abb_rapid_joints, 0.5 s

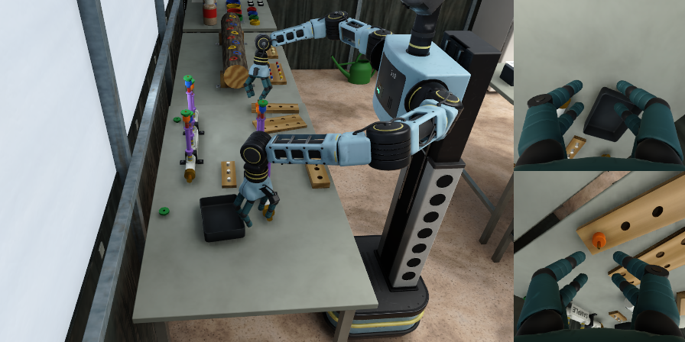R joints 88 76 -102 78 -74 69 27, 485 -470 82, 11 21 -97, -87 48 1, 37, tips 19 -26 131, 19 26 131, -19 27 131, -19 -26 131. L joints 101 47 -115 76 -79 76 56, 555 313 117, 0 0 -100, 87 50 0, 46, tips 19 31 131, 19 -31 131, -19 -32 131, -19 31 131. Torso joints 692. Base. Camera 637 1142 904, -8 -79 -61, -100 8 2
T_ROB_R: MoveAbsJ [87.6,76.1,-102.1,77.8,-74.4,69.5,26.5], vmax, fine, tool0;
T_ROB_R: g_MoveTo 36.6;
T_ROB_R: Set_thumb [18.8,-26.4,131.0];
T_ROB_R: Set_index [18.6,26.4,130.9];
T_ROB_R: Set_middle [-18.6,26.5,131.1];
T_ROB_R: Set_ring [-18.6,-25.9,131.2];
T_ROB_L: MoveAbsJ [101.0,47.1,-114.7,76.3,-78.6,75.7,55.9], vmax, fine, tool0;
T_ROB_L: g_MoveTo 45.6;
T_ROB_L: Set_thumb [18.6,31.1,131.3];
T_ROB_L: Set_index [18.6,-30.8,131.5];
T_ROB_L: Set_middle [-18.6,-31.6,131.4];
T_ROB_L: Set_ring [-18.6,30.6,130.9];
Set_torso [691.7];
Set_base [0.0,0.0,0.0];

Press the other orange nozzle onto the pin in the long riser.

T_ROB_R: MoveAbsJ [87.0,76.2,-102.2,77.9,-74.5,68.3,27.1], vmax, fine, tool0;
T_ROB_R: g_MoveTo 36.7;
T_ROB_R: Set_thumb [18.8,-26.8,130.6];
T_ROB_R: Set_index [18.6,27.1,130.9];
T_ROB_R: Set_middle [-18.6,26.1,131.2];
T_ROB_R: Set_ring [-18.6,-26.3,131.3];
T_ROB_L: g_MoveTo 46.1;
T_ROB_L: Set_thumb [18.5,31.7,131.3];
T_ROB_L: Set_index [18.6,-31.0,131.5];
T_ROB_L: Set_middle [-18.6,-31.5,131.5];
T_ROB_L: Set_ring [-18.6,30.8,130.9];
